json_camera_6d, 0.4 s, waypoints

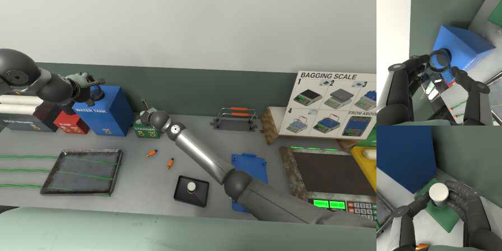R -227 -49 772, -51 -13 85, 77 -52 38, 30, tips 0 -24 144, 23 20 147, 0 24 147, -23 20 146. L -403 -146 605, -24 -21 95, 23 93 27, 51, tips 0 33 145, 23 -27 146, 0 -36 146, -23 -28 146. Base. Head 3 54. Camera 1515, 0 -59 -81
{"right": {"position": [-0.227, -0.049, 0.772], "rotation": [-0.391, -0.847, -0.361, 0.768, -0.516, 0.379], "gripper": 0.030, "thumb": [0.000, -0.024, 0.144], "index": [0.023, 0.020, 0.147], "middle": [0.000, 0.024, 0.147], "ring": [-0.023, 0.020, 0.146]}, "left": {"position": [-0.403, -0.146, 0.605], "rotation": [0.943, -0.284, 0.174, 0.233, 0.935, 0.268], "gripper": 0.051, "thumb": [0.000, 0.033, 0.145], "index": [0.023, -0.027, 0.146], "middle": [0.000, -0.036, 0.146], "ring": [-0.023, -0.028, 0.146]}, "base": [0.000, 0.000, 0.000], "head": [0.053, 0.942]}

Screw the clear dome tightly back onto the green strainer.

{"right": {"position": [-0.227, -0.049, 0.771], "rotation": [-0.391, -0.847, -0.361, 0.768, -0.516, 0.379], "gripper": 0.016, "thumb": [0.000, -0.023, 0.144], "index": [0.023, 0.019, 0.146], "middle": [0.000, 0.023, 0.146], "ring": [-0.023, 0.020, 0.146]}, "left": {"position": [-0.403, -0.146, 0.605], "rotation": [0.943, -0.284, 0.173, 0.233, 0.935, 0.269], "gripper": 0.036, "thumb": [0.000, 0.008, 0.137], "index": [0.023, -0.018, 0.144], "middle": [0.000, -0.014, 0.141], "ring": [-0.023, -0.015, 0.143]}, "base": [0.000, 0.000, 0.000], "head": [0.053, 0.942]}
